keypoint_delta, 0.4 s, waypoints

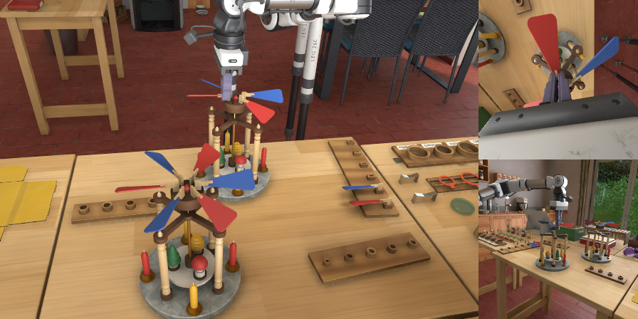R -13 441 861, -3 100 -1, -20 0 98, 4. Base. Camera 703, 3 59 80, 100 -5 0

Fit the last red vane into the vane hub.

R502489500499500486493500514 B500500500
